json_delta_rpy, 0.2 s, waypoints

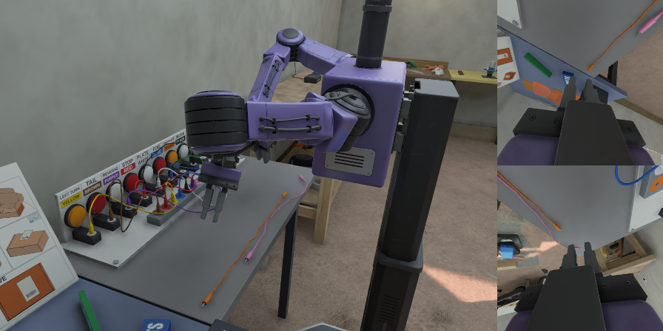R 347 -121 157, -1 -50 -87, 95 -29 16, 18. L 332 298 160, 3 50 -87, -95 -26 -18, 18. Base. Camera -29 1000 634, 33 -86 -40, -93 -37 4

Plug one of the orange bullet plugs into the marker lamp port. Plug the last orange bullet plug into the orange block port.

{"right": {"position": {"x": -44.5, "y": -1.7, "z": -46.9}, "rotation": {"roll": -9.4, "pitch": 5.2, "yaw": 4.1}, "grip": 0.20}, "left": {"position": {"x": -30.2, "y": 34.3, "z": -47.2}, "rotation": {"roll": 10.2, "pitch": 5.9, "yaw": -4.7}}}
